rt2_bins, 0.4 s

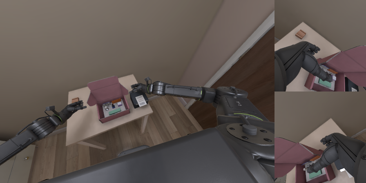R 500 -80 972, 13 93 -34, 84 -29 -46, 81, tips 15 -10 103, 18 89 104, 4 90 105, -11 90 102, -24 89 85. L 463 233 973, 35 -87 -34, -75 -48 46, 81, tips 13 10 103, 18 -89 104, 3 -90 105, -10 -90 102, -24 -88 86. Base. Head -15 54. Camera 124 -18 1471, 57 -15 -81, -26 -97 0

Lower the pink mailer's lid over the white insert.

0 129 130 134 124 127 143 34 127 139 130 128 120 129 128 123 128 128 123 128 128 124 131 129 126 133 135 129 116 26 128 118 129 128 133 129 128 134 128 128 133 129 128 132 131 128 128 128 128 128
